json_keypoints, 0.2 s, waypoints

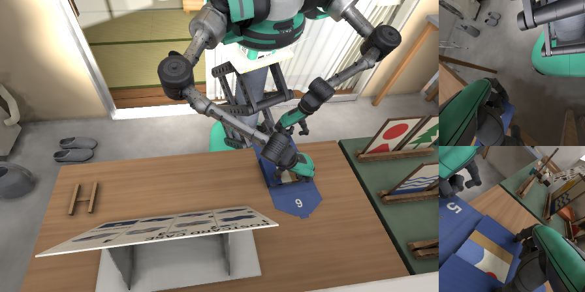R 528 -215 34, 0 1 -100, 28 96 1, 65, tips 18 -9 123, 15 98 126, 6 44 74, -10 40 66, -21 39 60. L 382 -88 8, 35 12 -93, 69 64 34, 30, tips 16 -16 107, 16 -78 107, 6 -44 74, -10 -40 66, -22 -39 60. Base. Camera 757 -620 695, -53 30 -79, 48 88 2
{"right": {"points": [527.7, -216.6, 153.9, 515.7, -255.7, 33.4, 539.7, -174.5, 34.4], "thumb": [18.0, -8.7, 122.6], "index": [15.3, 98.1, 125.6], "middle": [6.3, 43.8, 74.1], "ring": [-9.9, 40.3, 65.8], "little": [-21.1, 39.1, 59.7]}, "left": {"points": [340.1, -102.4, 119.2, 398.9, -72.0, 16.0, 364.7, -103.7, -0.9], "thumb": [15.8, -16.2, 106.8], "index": [16.0, -78.1, 107.2], "middle": [6.2, -43.6, 74.4], "ring": [-9.6, -40.5, 66.3], "little": [-21.5, -38.9, 59.9]}, "base": [0.0, 0.0, 0.000]}

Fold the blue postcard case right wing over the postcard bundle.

{"right": {"points": [527.8, -216.6, 148.3, 515.3, -255.8, 28.6, 538.4, -178.4, 28.1], "thumb": [18.4, -8.1, 122.7], "index": [16.0, 91.8, 126.5], "middle": [6.1, 43.8, 74.6], "ring": [-9.7, 40.3, 66.2], "little": [-21.2, 39.3, 59.7]}, "left": {"points": [335.7, -98.4, 104.9, 398.3, -72.6, 2.8, 361.3, -100.5, -14.9], "thumb": [15.7, -15.9, 106.5], "index": [15.9, -78.1, 107.1], "middle": [6.2, -43.5, 74.4], "ring": [-9.6, -40.5, 66.4], "little": [-20.8, -38.9, 59.6]}}
